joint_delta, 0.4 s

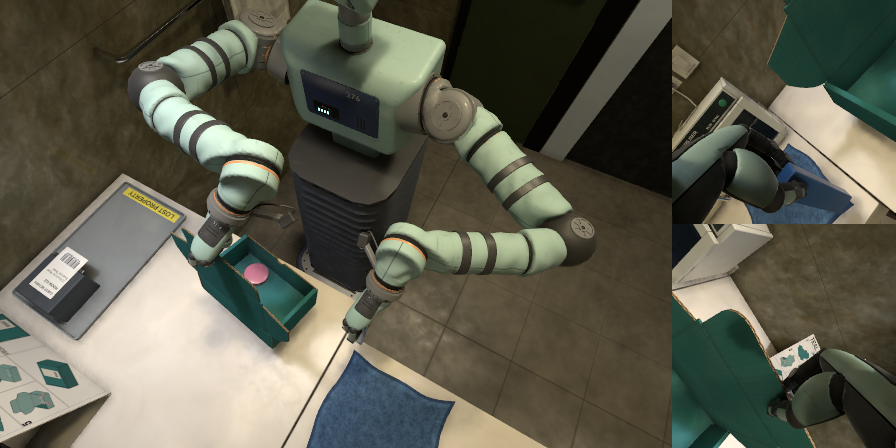R joints 111 26 -71 80 119 -140 125, 527 -3 1163, -4 -34 -94, 99 -14 1, 0, tips 13 34 104, 17 44 105, 3 44 104. L joints 52 76 -37 125 87 -89 78, 473 250 1023, -1 -1 -100, -99 14 0, 9, tips 15 -27 105, 18 -49 105, 3 -48 104. Torso joints 264. Base. Camera 656 327 1757, -42 -26 -87, -50 87 -2

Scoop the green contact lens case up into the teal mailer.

R501500500499501500500500t502526487i499482491m500493497 L522450479445478494481491t501481493i499513495m501504498 B500500500
